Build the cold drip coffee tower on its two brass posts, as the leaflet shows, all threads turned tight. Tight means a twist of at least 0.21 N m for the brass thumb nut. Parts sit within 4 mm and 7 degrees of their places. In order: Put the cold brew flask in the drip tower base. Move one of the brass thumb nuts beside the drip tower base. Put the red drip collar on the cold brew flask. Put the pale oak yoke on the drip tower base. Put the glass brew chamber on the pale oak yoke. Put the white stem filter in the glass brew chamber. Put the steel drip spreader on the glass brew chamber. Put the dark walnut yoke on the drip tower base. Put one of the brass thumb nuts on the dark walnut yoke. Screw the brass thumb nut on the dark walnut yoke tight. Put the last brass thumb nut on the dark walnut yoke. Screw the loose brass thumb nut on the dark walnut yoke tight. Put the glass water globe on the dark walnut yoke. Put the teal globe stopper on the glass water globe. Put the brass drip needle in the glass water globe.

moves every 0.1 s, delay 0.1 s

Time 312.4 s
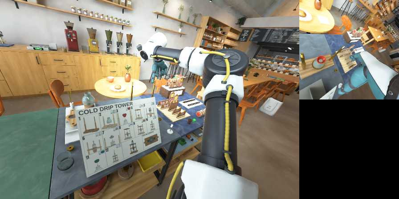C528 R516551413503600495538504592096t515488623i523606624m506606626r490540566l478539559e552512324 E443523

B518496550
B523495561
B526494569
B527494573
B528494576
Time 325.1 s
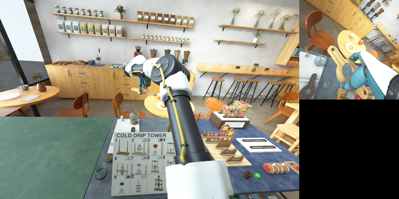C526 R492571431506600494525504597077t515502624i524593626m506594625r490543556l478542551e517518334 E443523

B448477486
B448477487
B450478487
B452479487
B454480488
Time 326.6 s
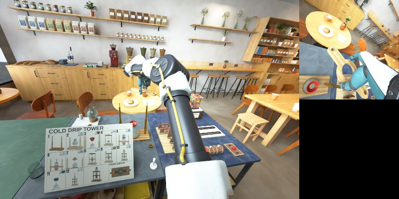C526 R491571431506600494525504597076t514502624i524593626m506594625r490543556l478542551e516518334 E443523

hold
hold
hold
hold
hold
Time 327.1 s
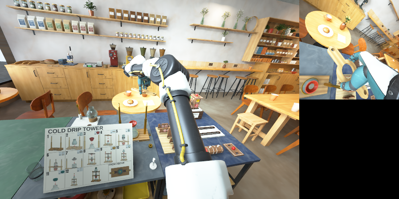C526 R491571431507600494525504597076t515502624i524593626m506594625r490543556l478542551e517518334 E443523

hold
hold
R496499492501492500500
R491500486501485501500
R489500482501481502500t503527498m500487499
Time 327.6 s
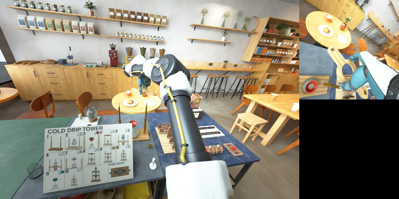C526 R491571431507600495521504598076t515502624i524593626m506594625r490543556l478542551e519517333 E443523

R488500482501480502500
R488500483501480502500
R487500483501480503500
R488499483500480503500
R488498483500480502500
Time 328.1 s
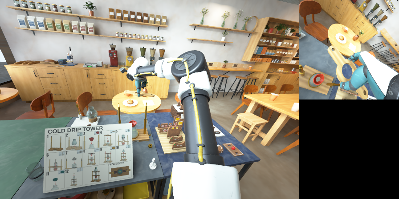C526 R484572423505600499486502599076t516502624i524594626m506594625r490543556l478542551e533515332 E443523

R488498483500481502500
R488499483500480502500
R489502485500480503500
R491505487500482502500t500527498i499485500
R495504492500489502500
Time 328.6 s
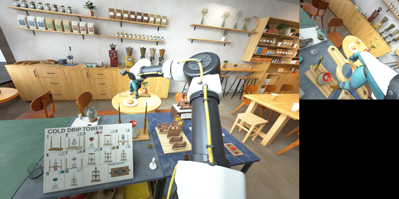C526 R477573416501600500451500587076t516502624i524594626m506594625r490543556l478542551e540515331 E443523

R499500496
hold
hold
Rt501525499i498486501m500488499
hold
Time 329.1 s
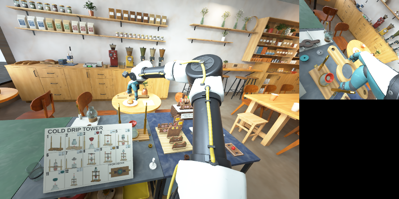C526 R476575414499600500443500582076t515502624i524593625m506594625r490543556l478542551e542516331 E443523

Ri498487501
R501499498t501526499i499486501
Rt501527498i499486500
Rm501487499
hold
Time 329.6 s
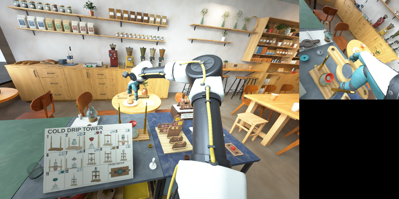C526 R476575414499600500443500582077t515502624i524593625m506594625r490543556l478542551e542517331 E443523

hold
R500507497500501499500m500488499
R500516496500501498500
R500521496500502498500t501525499
R500520497
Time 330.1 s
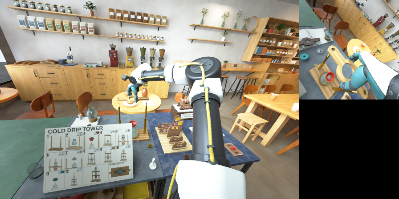C526 R476580414501600500444501583077t515502624i524593625m506594625r490543556l478542551e542518332 E443523

R500518497500501499500t501524499i498487501m500489499
R501515497
R501513497t501525499
R501511498t501526499i499486501m501488499
R500505498t501527499
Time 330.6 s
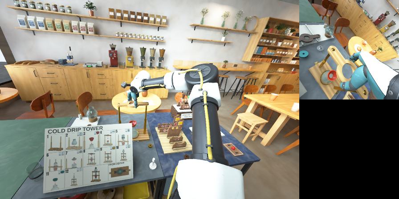C526 R476589413503600500445502584077t515502624i524593625m506594625r490543556l478542551e544523334 E443523

R500500498t501527498i499485500
Rm500487499
hold
hold
hold
R500499498501500501500
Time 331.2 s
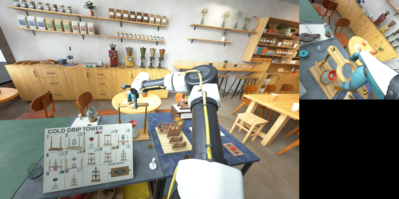C526 R476590413503600500445502584076t515502624i524593625m506594625r490543556l478542551e544524335 E443523

R500501498t501526499i498487501m500488499
R501503498
R501503498t501524499m500489499
R500503498t501526499m500488499
R500502498t501527498i498486500
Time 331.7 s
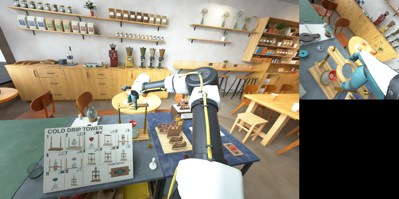C526 R476592413502600500445501584077t515502624i524593625m506594625r490543556l478542551e545526335 E443523

hold
R501498498
hold
R501498498
R500505498t501525499
R500512498t501524499i499487501m501489499
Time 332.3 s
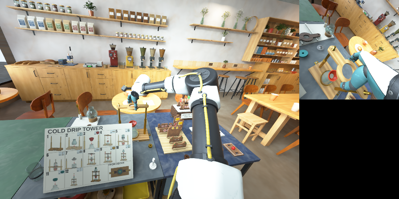C526 R476593413502600500445501584077t515502624i523593625m506594625r490543556l478542551e545526336 E443523

R501520498
R501524498
R501527498
R500528498t501526498i499486500m500488499
R500529498
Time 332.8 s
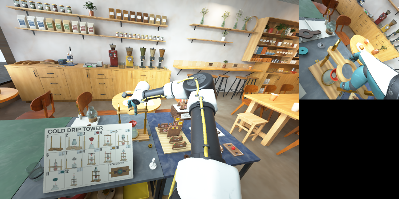C526 R476604413502600500445501584077t515502624i524593625m506594625r490543556l478542551e545531338 E443523

R500527498
R501523498
R501519498t501524499i498488501m500489499
R501513498t500522500i498489501m500490500
R500509498t500516500i499492501m500493500
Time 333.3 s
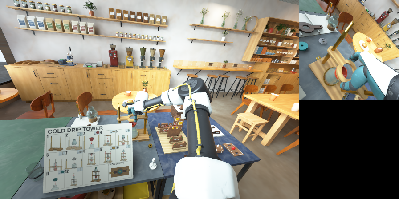C526 R476619413502600500445501584077t515502624i524593625m506594625r490543556l478542551e543536340 E443523

Rt500505500i500497500m500497500
Rt500499500i501501500m500501500
Rt500497500i500503500m500503500
Rt500496500i500505500m500505500
Rt500487499i499509500m500512500r500498504l501498502
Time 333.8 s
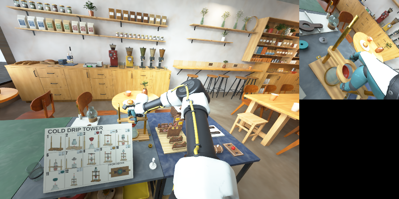C526 R476621413502600500445501584081t515500624i524595625m506596625r490543556l478542551e541537341 E443523

Rt500490499i500505500m500508500l500499503
Rt500494500i500503500m500503500r500498507l501498506
Rt500501500r500500504l500499505
Ri500503499r500500502l500500503
Rr500500502l500500502
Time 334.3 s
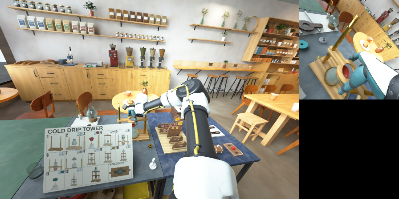C526 R476621413502600500445501584096t515489623i524602626m506604625r490541562l479539557e542537341 E443523

Rl500500502
Rr500500502
Rr500500502
hold
R501496498r500499501
R501488498
R501478498t500508501i500497500m500494500
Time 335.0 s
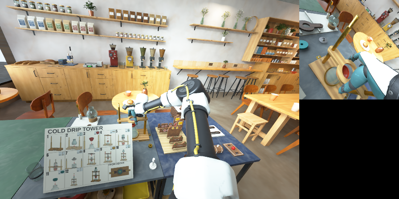C526 R476621413502600500445501584096t515490623i524602626m506604625r490541566l478539559e542537341 E443523

R500465498t500509501i500491500m500489500
R500456498m500495500
R500447497t500505500m501495500
R501443497t500505500i500506499
R501444497t500513501i500501501m500492500r500501498l501500498
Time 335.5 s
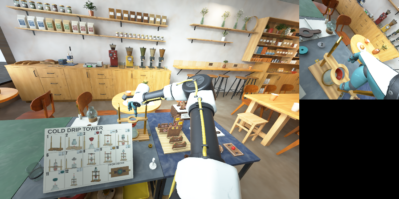C526 R476603413501600501445500584080t515499624i524592626m506596625r490540566l478539559e545531338 E443523

R500446498t500504500i500498500m500499500r500501500l501500500
R500454498t500497500i500496500r500500501
R500465498
R501481498i500500499m500501500
R501492498
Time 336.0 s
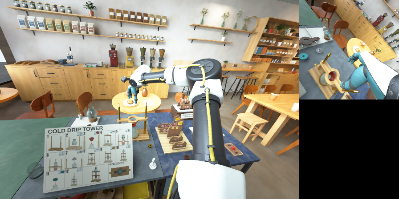C526 R476579413502600501445500584075t515503625i524592626m506593625r490540566l479539559e543518332 E443523

hold
hold
hold
B501500507
B502501519
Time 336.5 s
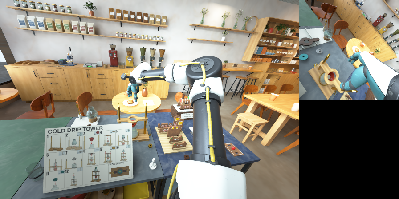C526 R476577413502600500445501584077t515501625i524592625m506593625r490540566l479539559e542517332 E443523

B504502533
B506502546
B507503558
B508504566
B509504572
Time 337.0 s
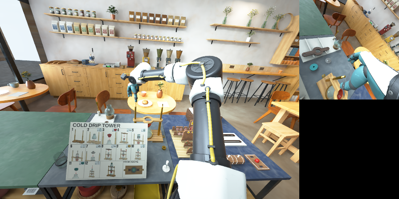C526 R476577413502600500445501584077t515501625i524592625m506593625r490540566l479539559e545517330 E443523

B509504575
B509504577
B509504576
B508504571
B507503563
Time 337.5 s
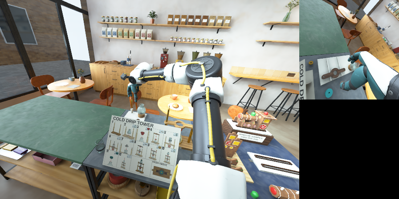C526 R476577413502600500445501584077t515501625i524592625m506593625r490540566l479539559e546517330 E443523

B507503554
B505502542
B503501528
B502501514
R502498498
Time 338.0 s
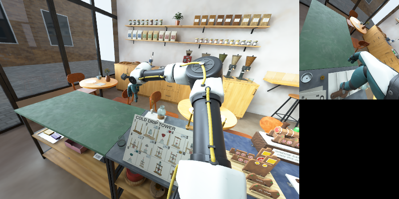C526 R476577413502600500445501584077t515501625i524592625m506593625r490540566l479539559e544517331 E443523

hold
hold
R496505494500502500500
R492514489500503500500
R487525483500505500500
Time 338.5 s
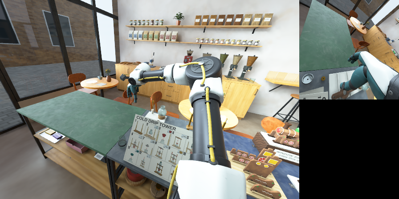C526 R475579412502600500447501585077t515501625i524592625m506593625r490540566l479539559e542518332 E443523

R484531479500507501500
R481539477500508501500
R481542478500509501500
R483546478500509501500
R486548478500510501500
